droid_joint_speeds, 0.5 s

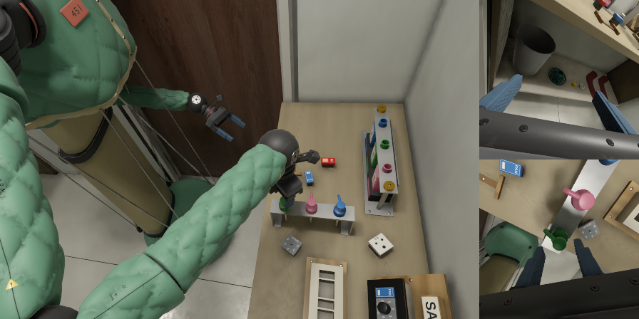R joints 58 60 -86 118 64 -77 24, 604 -296 973, 0 0 -100, 59 -81 0, 46. L joints -39 -4 1 112 63 -31 124, 397 129 756, 79 -43 -44, -31 -89 33, 110. Torso joints 919. Base. Camera 640 -683 1693, -19 57 -80, 98 8 -17

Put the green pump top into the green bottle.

[-0.06, -0.05, -0.06, -0.11, -0.08, 0.11, -0.01, 0.58, 0.00, 0.00, 0.00, 0.00, 0.01, 0.00, -0.01, 0.00, 0.002, 0.000, 0.000, 0.000]
